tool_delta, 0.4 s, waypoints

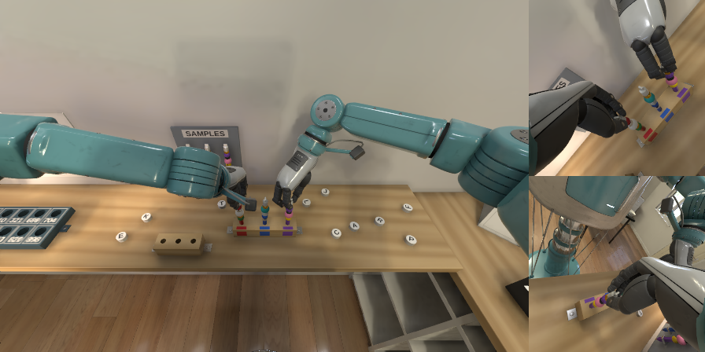R 67 409 320, 1 100 0, -79 1 -62, 7, tips 14 36 124, 24 57 125, 7 59 125. L -68 408 317, 0 100 0, -20 0 -98, 5, tips 16 -38 124, 24 -57 125, 6 -57 125. Base. Head 0 45. Camera 550, 0 71 71, 100 0 0

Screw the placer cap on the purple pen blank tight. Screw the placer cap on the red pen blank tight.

R502499499499500583493t502510497i499495498m499496498 L500499501499501584495t499495498i499504498m500504498 B500500500
